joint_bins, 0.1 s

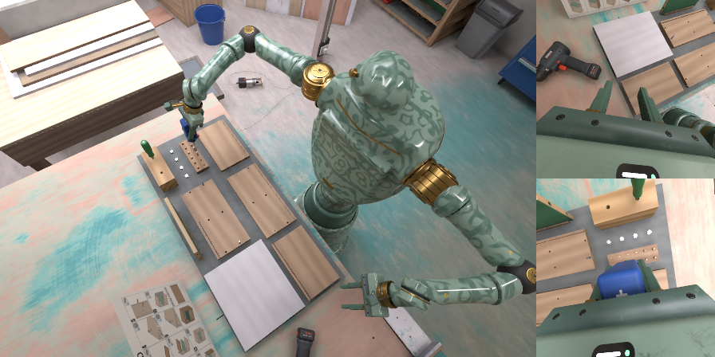R joints 91 85 -92 103 101 -77 47, 463 -497 220, 34 -3 -94, -8 -100 1, 42. L joints -31 81 31 130 101 -59 10, 407 323 246, 49 -41 -77, -64 -77 1, 45. Torso joints 372. Base. Camera 665 216 1183, -30 -33 -89, -78 62 4

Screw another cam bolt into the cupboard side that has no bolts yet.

127 128 128 128 127 130 127 73 128 128 128 128 128 128 128 103 128 128 128 128
